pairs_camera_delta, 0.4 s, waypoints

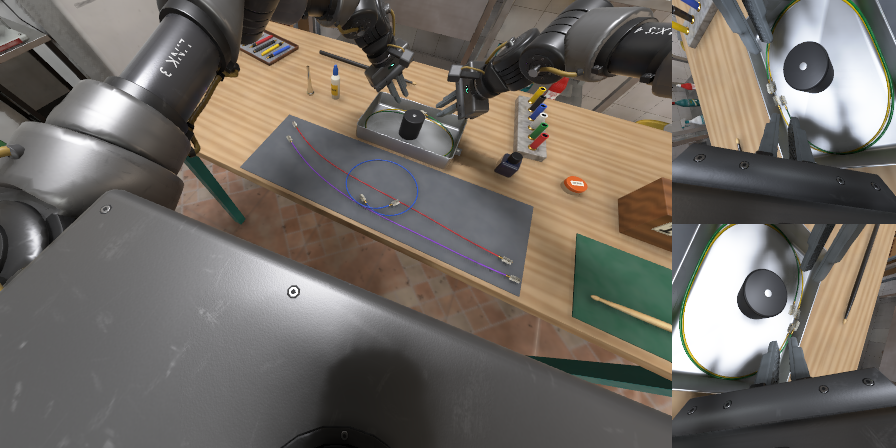R 293 -318 620, -27 -6 96, -13 -99 -10, 14. L 188 -373 647, 55 33 76, -76 57 31, 14. Base. Camera 486, 0 -45 -89

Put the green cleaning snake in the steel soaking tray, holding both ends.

R: position x=+1 y=-1 z=-1 rotation rx=-0.5 ry=-0.2 rz=+0.5 | L: position x=+0 y=-1 z=-1 rotation rx=-0.3 ry=-0.1 rz=-0.2 | base forward=+0 left=+0 turn_left=+0.0
